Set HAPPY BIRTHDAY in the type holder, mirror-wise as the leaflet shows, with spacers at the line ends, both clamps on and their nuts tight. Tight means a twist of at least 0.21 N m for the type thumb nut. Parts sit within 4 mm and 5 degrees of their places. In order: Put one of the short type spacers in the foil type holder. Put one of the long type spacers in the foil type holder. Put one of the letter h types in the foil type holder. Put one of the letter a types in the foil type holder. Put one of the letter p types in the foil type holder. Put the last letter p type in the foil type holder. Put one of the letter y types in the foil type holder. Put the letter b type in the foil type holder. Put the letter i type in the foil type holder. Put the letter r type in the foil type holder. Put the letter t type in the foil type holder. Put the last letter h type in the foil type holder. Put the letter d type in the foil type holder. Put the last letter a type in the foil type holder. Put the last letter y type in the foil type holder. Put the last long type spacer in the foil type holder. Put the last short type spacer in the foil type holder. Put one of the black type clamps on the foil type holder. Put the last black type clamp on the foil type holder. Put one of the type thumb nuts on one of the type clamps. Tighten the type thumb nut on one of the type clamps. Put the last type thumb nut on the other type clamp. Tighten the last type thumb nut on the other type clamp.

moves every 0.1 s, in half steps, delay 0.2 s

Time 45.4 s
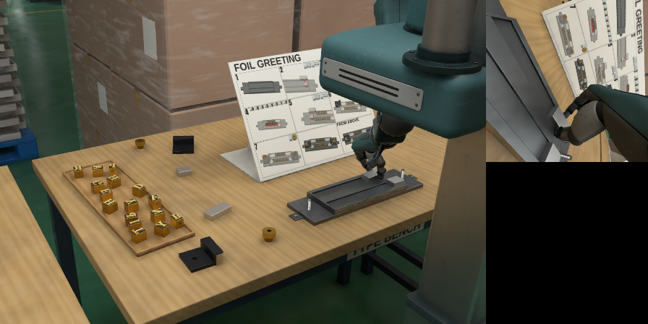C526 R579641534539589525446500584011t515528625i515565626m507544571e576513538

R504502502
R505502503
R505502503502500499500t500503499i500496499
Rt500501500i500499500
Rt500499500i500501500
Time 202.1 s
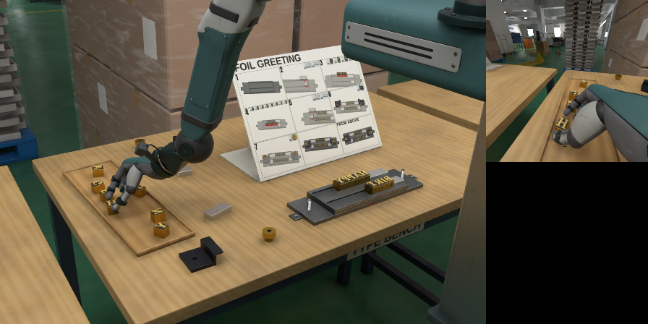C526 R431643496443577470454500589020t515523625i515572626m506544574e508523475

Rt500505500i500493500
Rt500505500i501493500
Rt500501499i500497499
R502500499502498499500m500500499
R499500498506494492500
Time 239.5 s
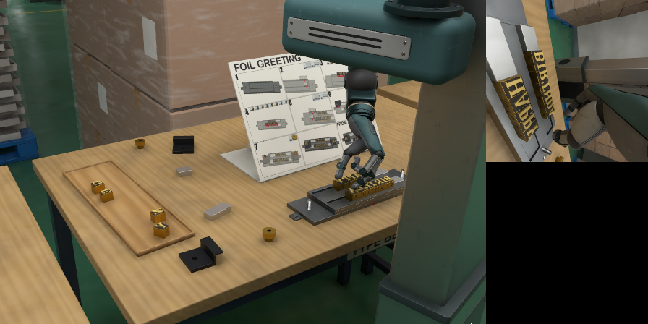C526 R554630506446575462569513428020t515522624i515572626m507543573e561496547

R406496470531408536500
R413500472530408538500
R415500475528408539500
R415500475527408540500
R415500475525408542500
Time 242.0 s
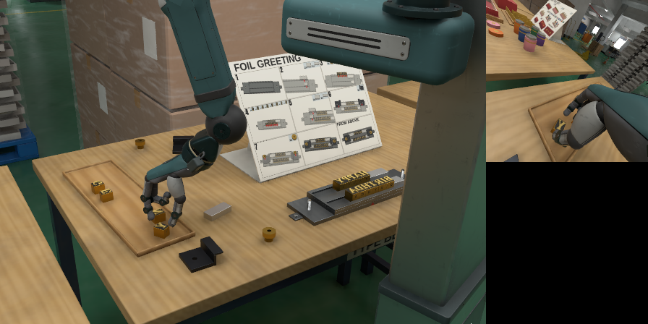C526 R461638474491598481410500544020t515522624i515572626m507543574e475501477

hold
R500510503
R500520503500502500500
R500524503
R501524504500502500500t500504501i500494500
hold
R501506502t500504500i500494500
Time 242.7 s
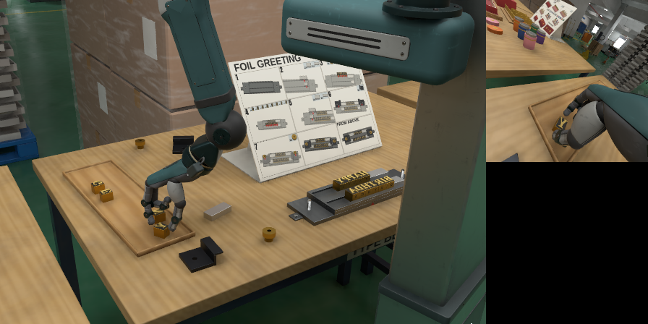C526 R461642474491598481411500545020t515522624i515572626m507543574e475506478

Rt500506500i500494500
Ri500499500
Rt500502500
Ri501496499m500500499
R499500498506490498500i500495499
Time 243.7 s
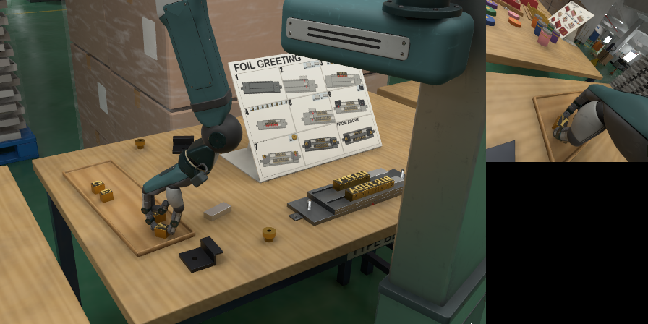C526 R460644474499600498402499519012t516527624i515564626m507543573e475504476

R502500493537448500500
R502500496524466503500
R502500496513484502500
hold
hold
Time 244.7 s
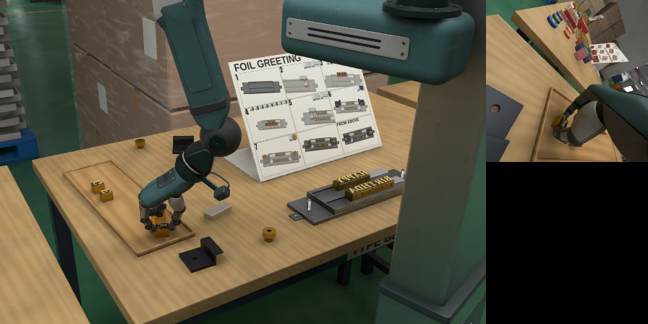C526 R460643474494596526402500479012t515527624i515564626m507544572e474505472

R501474502m500500497
R511452506500502500500
R525436513500506500500m500500498
R553436531500512500500
R583450547500518500500
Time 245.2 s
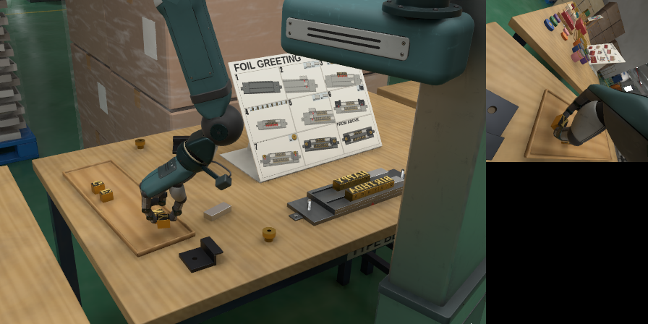C526 R463634475495597526402500481011t515528625i515564626m507544567e474496473

R602472560500526500500
R609488565499530498500
R613498566499536498500
R613500566500538500500
R613500566502542499500
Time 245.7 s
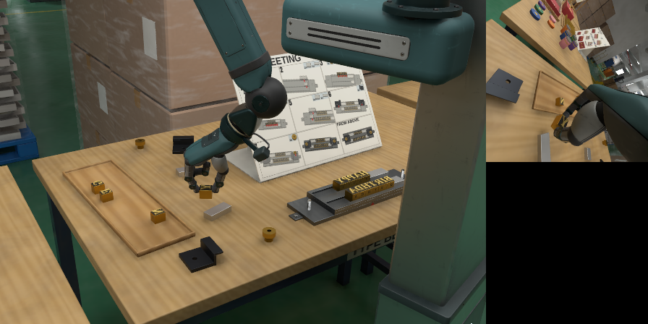C526 R487627489501597525400500504011t515528625i515564626m507544567e479496492

R613498566502546499500
R613498569500552500500
R613498569500556500500
R614498568502560499500
R612498565502560499500
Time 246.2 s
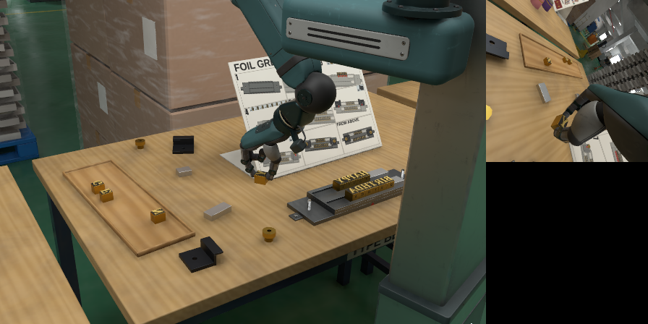C526 R516627505511597522411500546011t515528625i515564626m507544567e499505522

R599498557502552499500
R582500548502544499500
R558500534502532499500
R538500523502520499500
R520498511
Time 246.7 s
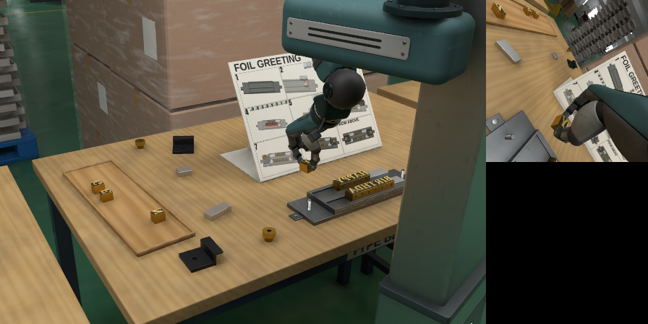C526 R538626517519597516438500578011t515528625i515564626m507544567e529506541

hold
hold
R500500500
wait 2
B496500500
B483500500
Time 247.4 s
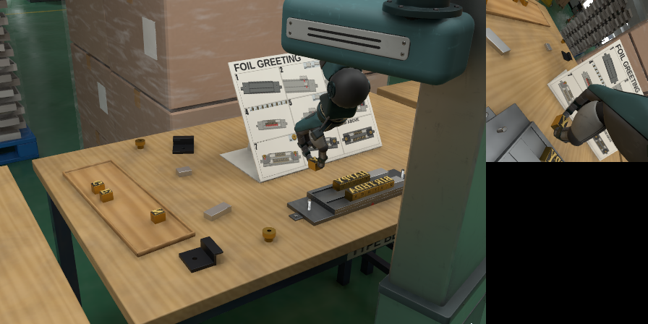C526 R541626519521597516441500581011t515528625i515564626m507544567e533506543

B467500500
B457500500
B457500500
Rt501506499 B468500500
B484500500
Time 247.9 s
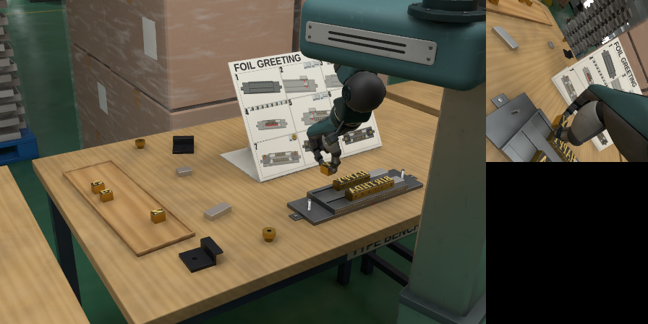C526 R551626509521597516441500581011t515528625i515564626m507544567e545506532

hold
hold
hold
hold
R503512497
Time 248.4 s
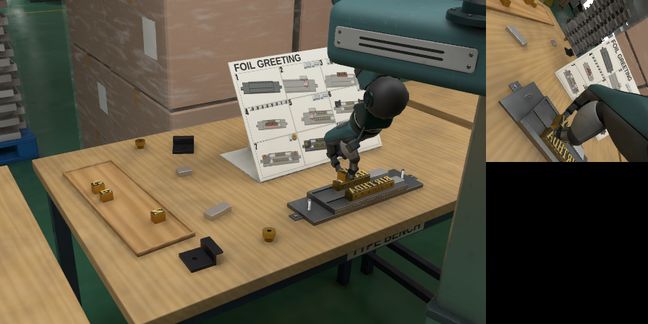C526 R555626506521597516441500581011t516528625i515564626m507544567e548506530

R503526497
R502532499
R502530499
R502520499500500500500
hold
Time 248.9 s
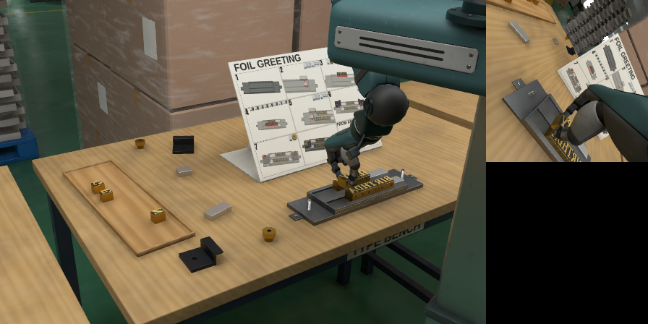C526 R556631505521597516441500581011t516528625i515564626m507544567e548512529

hold
hold
hold
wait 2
R500508500
R499516498498502501500
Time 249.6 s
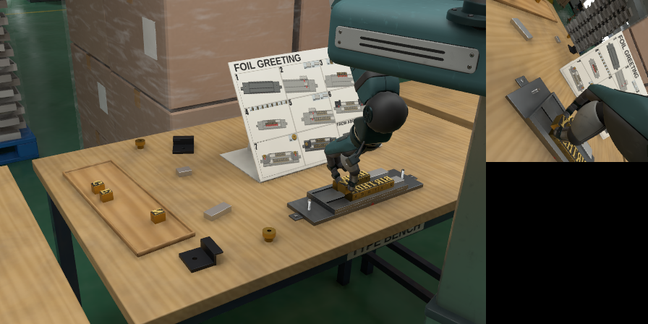C526 R556633505521597516441500581011t516528625i515564626m507544567e549513529

R499522498
R499520498
R499516498
R499512498
R500510500
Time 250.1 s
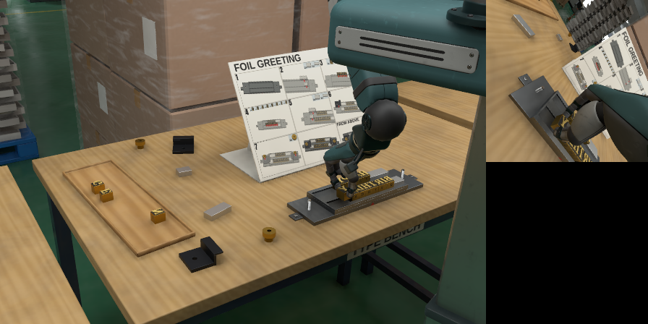C526 R556638505520597515442500581011t516528625i515564626m507544567e549517528

R500508500
R503504500
R505500503502500499500
R507500505
R505500503502500499500
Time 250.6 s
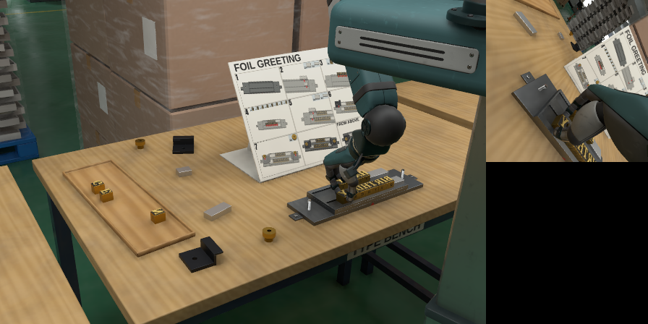C526 R556640505521597515442500581011t516528625i515564626m507544567e549518528

R504502502
Rt501504499i500496499
Rt500501500i500499500
Rt500499500i500501500
Rt500497500i500503500
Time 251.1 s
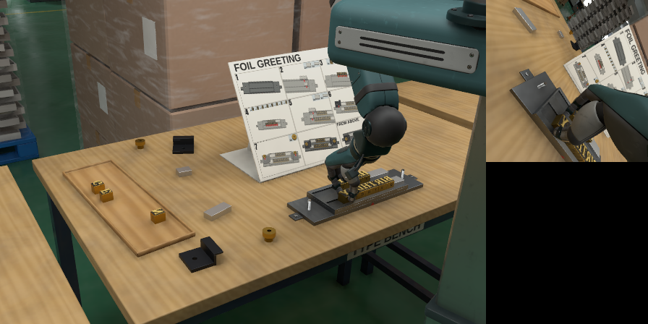C526 R557640505522596516442500581012t516527625i515564626m507544567e550518528

Rt500495500i500505500
Rt500495500i500507500m500500502
Rt500498500i500504500m500499504
Ri500501499m499500506
hold
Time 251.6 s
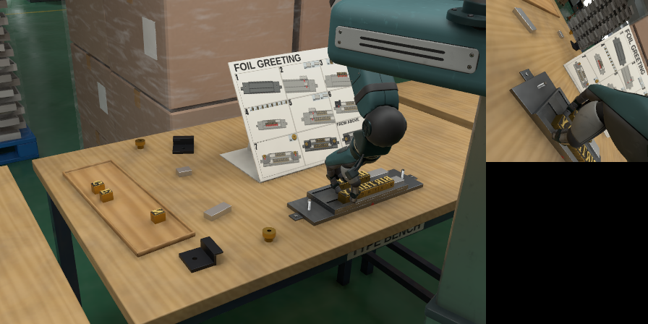C526 R557640505522596516442500581020t516522625i515571626m507543569e550518528

Rm500500502
Rm500500502
Rt500501499
hold
hold
Rt499500500
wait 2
R500490500t500499500i500501500
R497476500
R485458497498496501500
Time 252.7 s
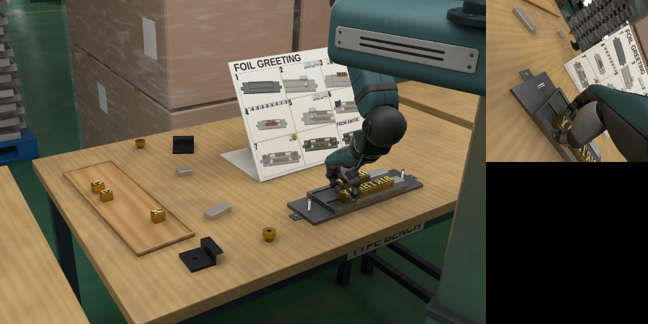C526 R557640505522596516442500581019t515523624i515571625m506543574e550518529

R465448496498490504500
R433454492497482508500
R403468489494476511500
R386484485491476513500
R381494484487480516500
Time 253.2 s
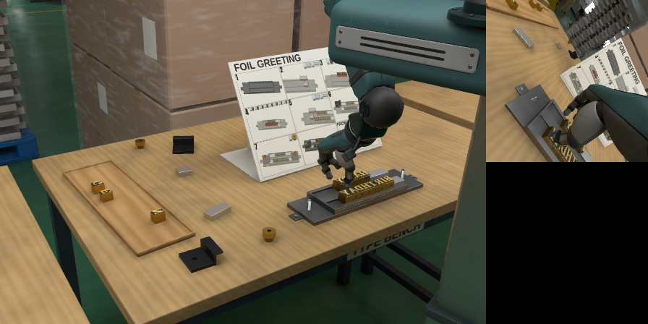C526 R547629504516597515434499576020t515522624i515572625m506543574e535506524

R378500484486486517500
R378500484483492517500
R378500484482496516500
R376500485483498514500
R379508486484498512500
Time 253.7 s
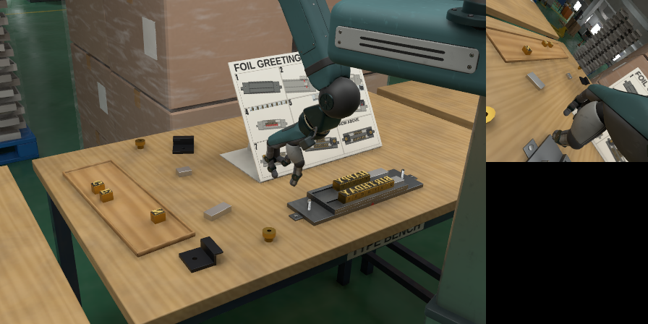C526 R516628501501600505425498566020t515522624i515572625m506543574e511496507

R386520485485498510500
R416538488488500508500
R447550493491502505500
R475546495
R492532497497502503500
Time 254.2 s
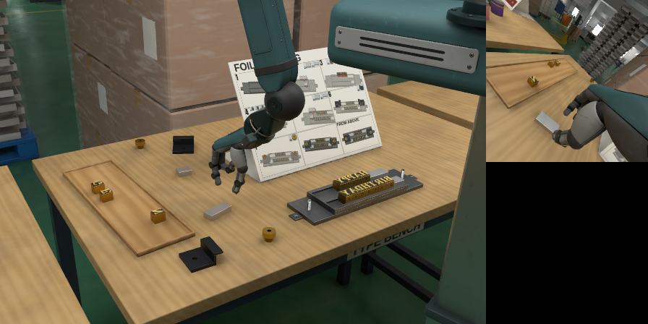C526 R489634497493599492425500566020t515522624i515572625m506543574e502497495

R502516499
hold
R500500500
R500500500
hold
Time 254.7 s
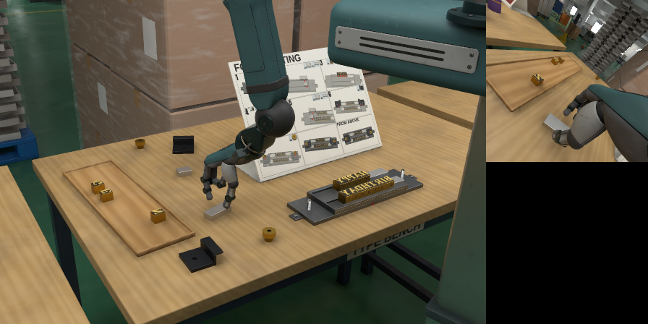C526 R487640497492599491426500567020t515522624i515572625m506543574e501502494

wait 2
R501510502
R500522503500500500500
R501528504
R501526504t500504500i500496500
R501516502
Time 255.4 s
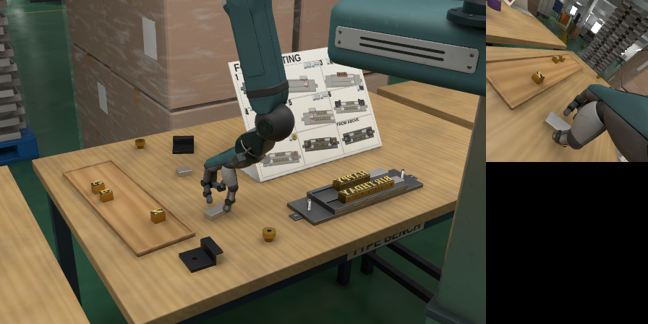C526 R487644497492599491426500567020t515522624i515572625m506543574e502505494

Rt500504500i500496500
Rt500503500i500496500
Rt500503500i500496500
Rt500503500i500496500
Rt500503500i499500500
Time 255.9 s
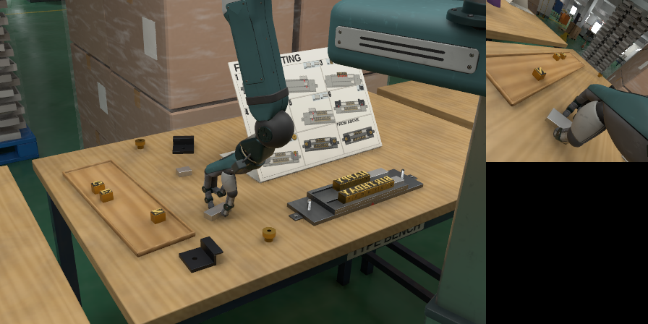C526 R488646497492599491426500567012t515527624i516566626m506543574e502507495

Rt500501500i500497499m500500499
Rm500500498
R499500498506490495500t500502499i500496499m500500497
R499500498513476491500
R496500495525456483500m500500498
R495500494535442480500
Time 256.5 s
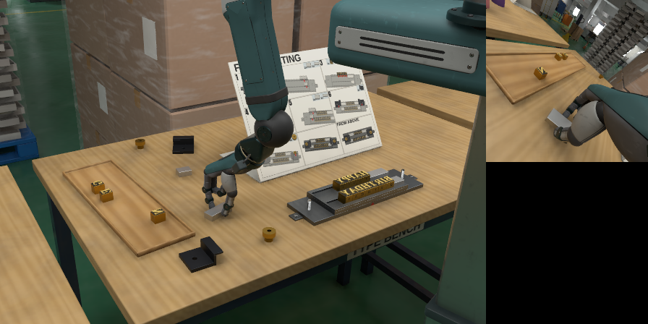C526 R488646497495600495421500561012t515528624i515565625m506543572e501507494

R496500495532448483500
R499500496523464490500
R499500496512482495500
hold
hold
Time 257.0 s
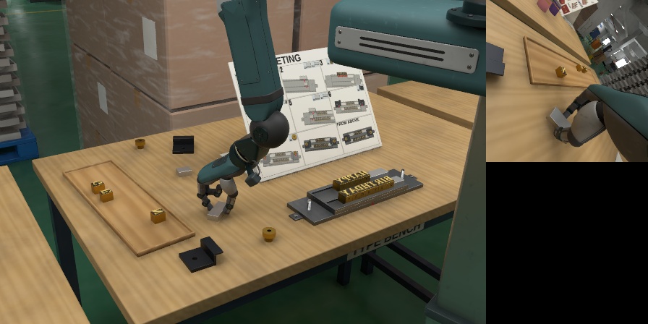C526 R487646497505598518404500528012t515528624i515565625m506543571e500507491

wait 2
R500498500t500504500i501496500
R500496500t500505499i501495499m500500498
R500486500m500500497
R503474500t500506499
R508450503m500501498
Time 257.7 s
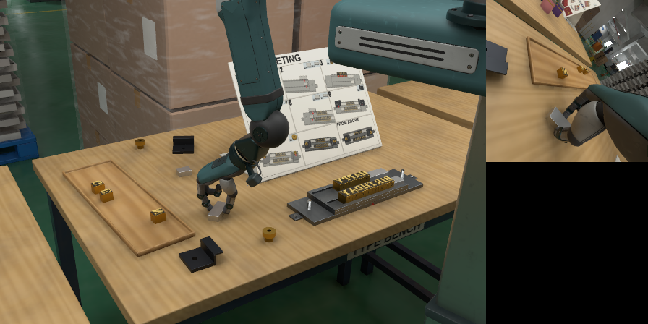C526 R487645497505598518404500528011t515528624i516564625m506543569e500505491

R519432507500504500500
R553430515500512500500
R585440525500522500500
R610464532500528500500
R621486536500534500500
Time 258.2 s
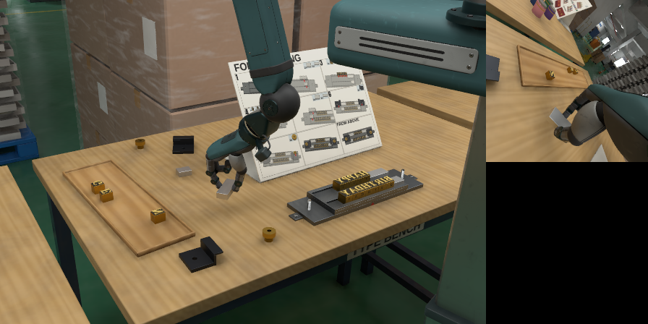C526 R497630500506598517407500536011t515528624i516565625m506544567e503492497

R626498536500538500500
R626502536500542500500
R626502539500544500500
R623506539499546498500
R608512533500542500500
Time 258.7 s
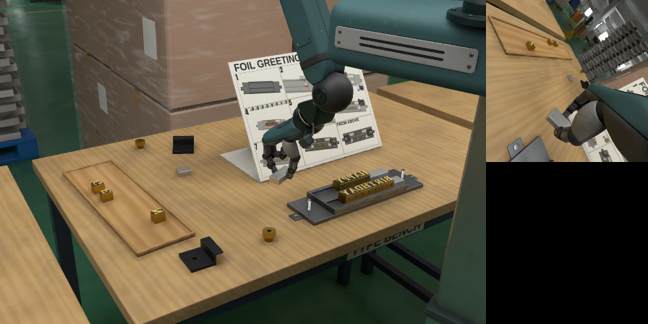C526 R528628508511598514424500565011t515528624i516565625m506544567e523496517

R589520526502534499500
R556526515502522499500
R528526508
R510516502
R504506502
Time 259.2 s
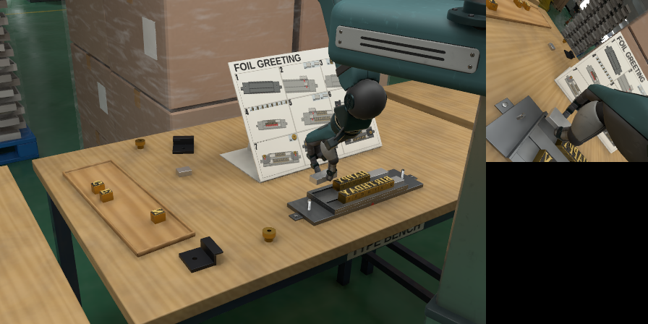C526 R546633513514598511443500582011t515528624i516565625m506544567e541504527

hold
hold
hold
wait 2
R501510502498502501500
R501522502498504501500
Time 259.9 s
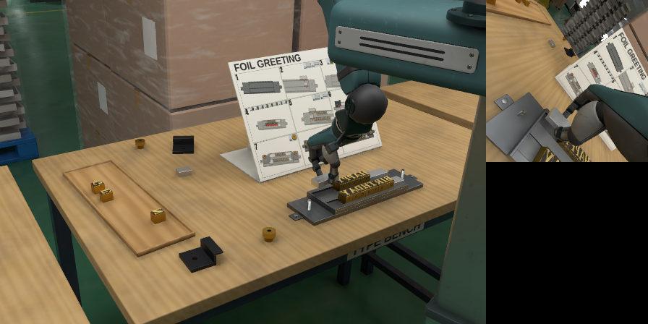C526 R547634513515598511443500582011t515528624i516565625m506544567e542505528

R503528500498506501500
R503526500498504501500
R505516503
R507506505502502499500
R505502503
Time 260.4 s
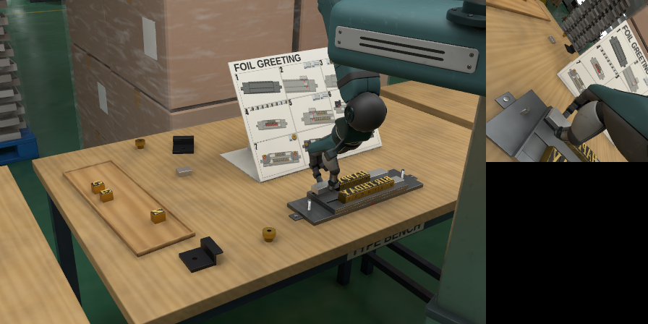C526 R547639514514599509445500584011t515528624i516565625m506544567e543510528

hold
R501504502
R501506502
R500506500
R500506500t500504499i500496499
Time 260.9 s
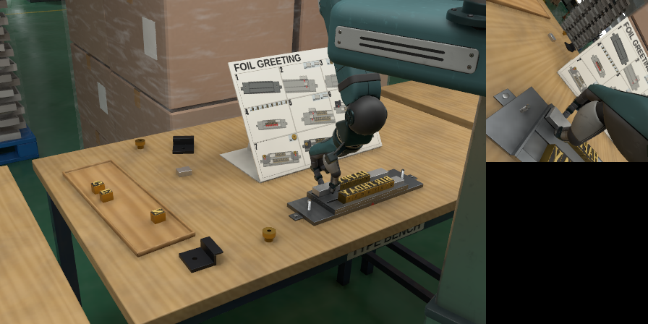C526 R548640514514599509446500584011t515528624i516565625m506544567e544511528

Rt500501500i500499500
R500502500500500500500t500499500i500501500
Rt500497500i500503500
Rt500495500i500504500
Rt500496500
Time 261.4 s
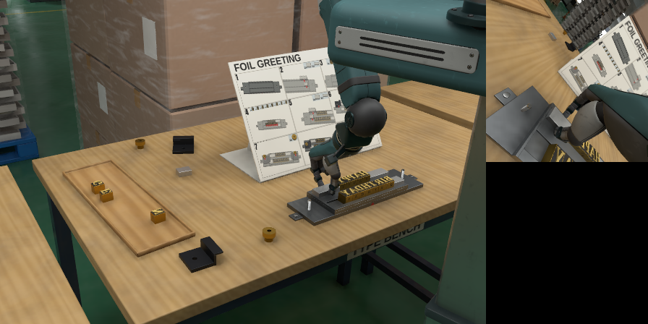C526 R548641514514599509446500584012t515528624i515566625m506544567e544511528

Ri500503500
Rt500497500
hold
Rt501497500
Rt501497501
R500500500
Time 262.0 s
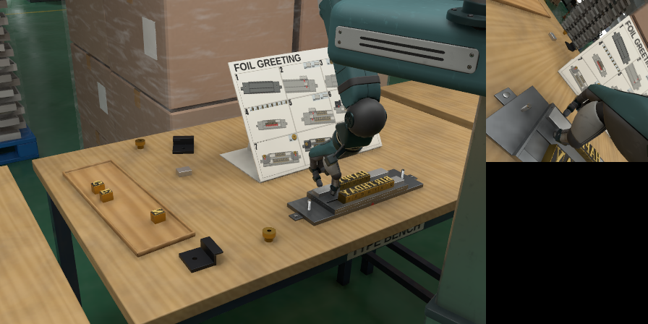C526 R548641514514599509446500584019t515523624i516570625m506544567e544511528

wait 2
R500490500t501497500i500501500m500500502
R497476500i500502500m500499504
R483454504500498503500t500499500m500499505
R462442511498494504500t499501500m500500505
R429450522497490508500m500500503
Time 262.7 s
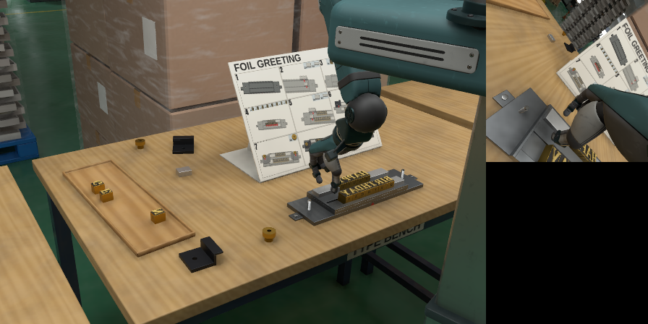C526 R547636515514599509445500584022t516520625i516571625m506543571e543506528

R399468529495488512500m500500502
R380484535493492514500
R375494536490496516500
R377498538490502519500
R377500538490506519500
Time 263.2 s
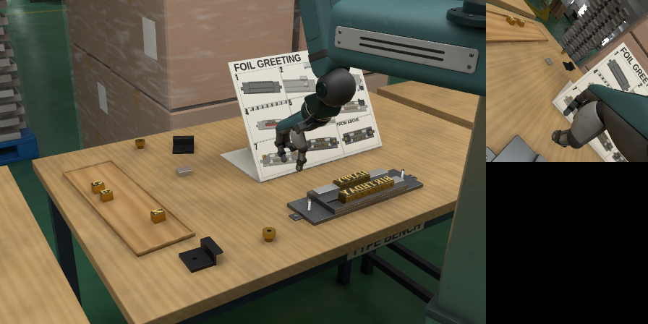C526 R521628522503600505440498580021t515521625i516572625m506543574e527491520

R377500541489508518500
R377500541487510519500
R379498544487512519500
R382500547487514516500
R386508551489512515500
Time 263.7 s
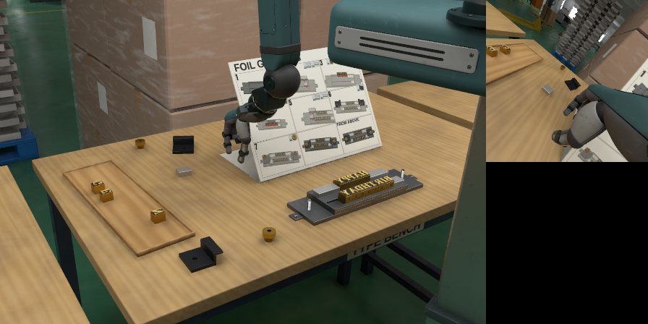C526 R489629533487599495447497585021t515521625i516572625m506543574e516490511

R391518552491512513500
R416536541491510511500
R444552527494508508500
R475550514
R494536505500502503500
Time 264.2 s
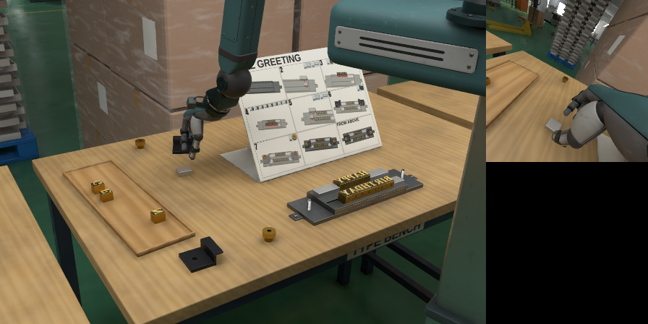C526 R465636544477596488455501590021t515521625i516572625m506543574e512501508

R501518502
R503508500
hold
hold
hold
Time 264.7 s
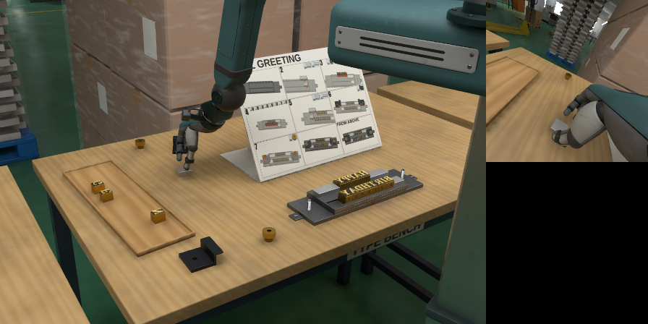C526 R464640544475596488456500590021t515521625i516572625m506543574e512507507

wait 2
R501504502
R502508506500502500500
R504514505
R501518502
R500522500
R500520500t500506500i500496500
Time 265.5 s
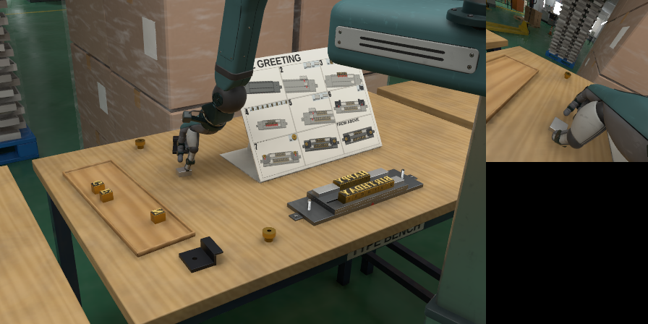C526 R464643545475596488457500590021t515521625i516572625m506543574e513510508

hold
R500504500t500505500i500496500
Rt500505500i500496500
Rt500505500i500496500
Rt500505500i500496500
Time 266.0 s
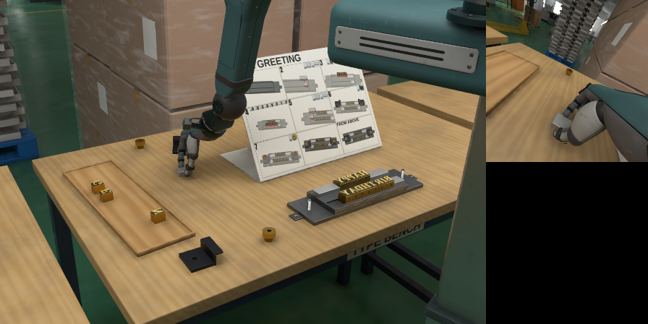C526 R464646545475596488457500590013t515527625i516568625m506543574e513513507

Rt500502499i500498499
Rm500500498
R500500500502498499500m500500497
R500500500503492495500
R497500500508480488500
R494498500516462476500
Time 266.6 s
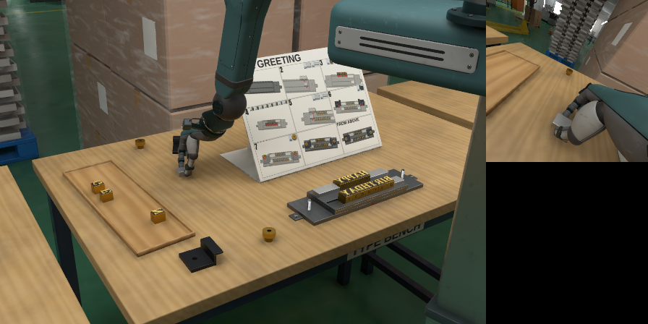C526 R464646545476596488456500590011t515529624i516567625m506543572e513513507

R492498497525444468500
R492498494531436465500
R493500492532438470500
R496500495527452479500
R499500496519468486500
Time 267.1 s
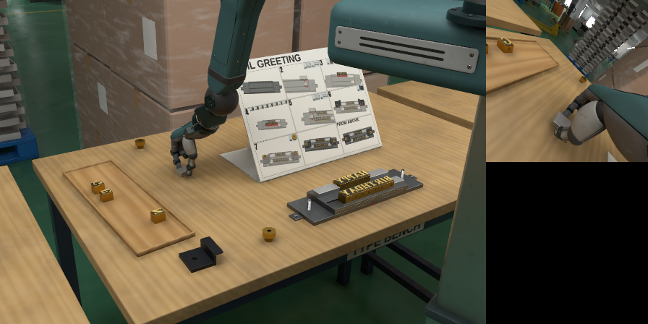C526 R464646545502600503423499564011t515529624i516567625m506543571e511511505

R500500497510484494500
R499500498
hold
hold
R500498500t500503499i500497499m500500499
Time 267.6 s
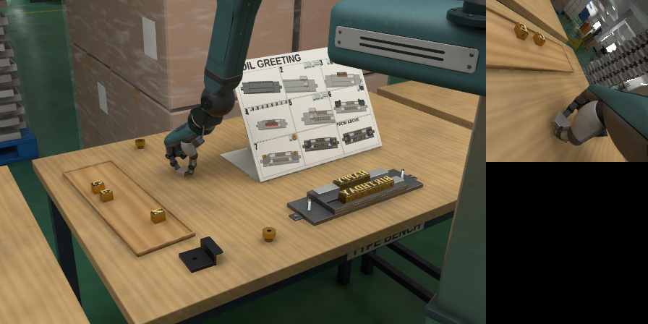C526 R464646545508598517412500547011t515529624i516567625m506543571e510511505

R500496500t500504499i500496499m500500498
R500486500t500505499m500500497
R502474499
R506452498m500501498
R518434493m500501498
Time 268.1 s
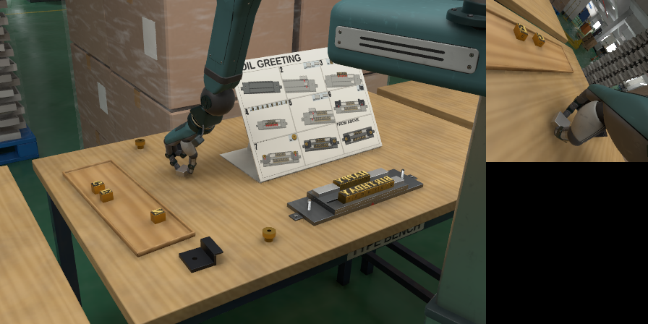C526 R464644545508598516412500547010t515529624i515566625m507543569e510508505

R545430479500504500500
R574440463497506500500
R596462452497508500500
R607484447497510500500
R615498446497512500500
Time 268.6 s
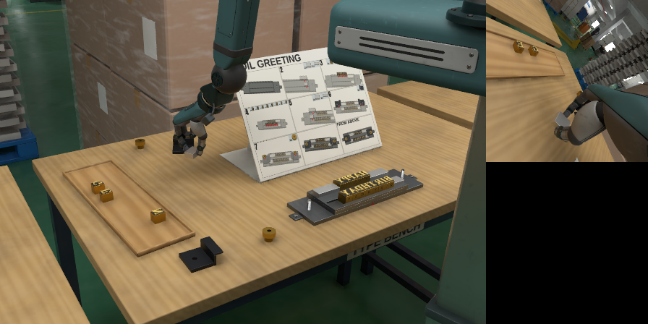C526 R474629539508598516413499550011t515530624i515566625m507544566e512489506

R615500446497512500500
R613502447497514500500
R613502447498516501500
R615502446498518501500
R615502446498518501500
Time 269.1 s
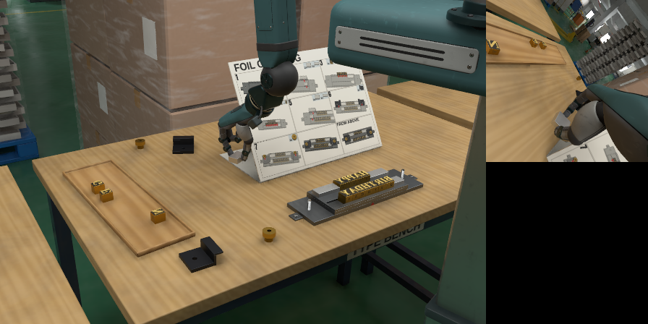C526 R503628524509599513419500559011t515530624i515566625m507544566e518488512

R615502446497520500500
R615502446497524500500
R613502447498526501500
R609506448500528500500
R594514456500526500500
